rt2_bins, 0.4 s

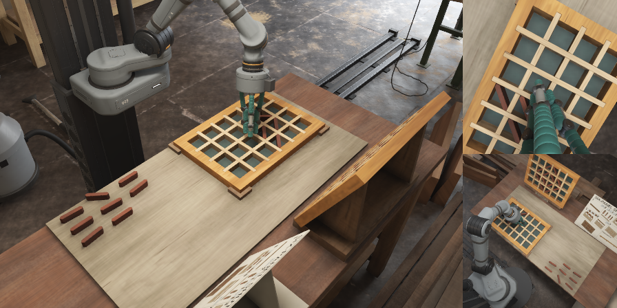R 510 200 75, 21 -22 -95, -35 -93 14, 21. Base. Camera 1186 -592 963, -50 52 -69, 72 70 1

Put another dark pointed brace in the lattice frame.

0 109 55 128 127 129 98 213 128 128 128
